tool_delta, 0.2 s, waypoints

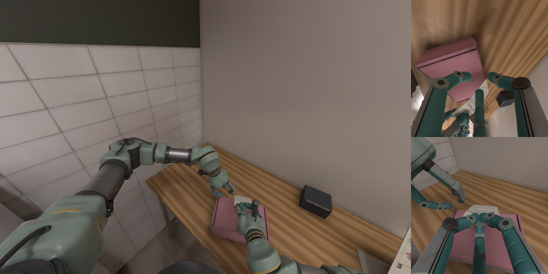R 159 547 334, 5 42 91, 81 52 -28, 0, tips 0 -8 146, 6 3 146, -6 4 147. L 91 560 423, 36 93 9, -3 -8 100, 35, tips 0 25 147, 22 -13 147, -22 -13 147. Base. Camera 1523, 0 53 85, 100 0 0

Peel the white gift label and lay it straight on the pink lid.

R479512498t499506497i490501496m515489489 L499500500500500501501t500499500i500500500m500500500 B500500500
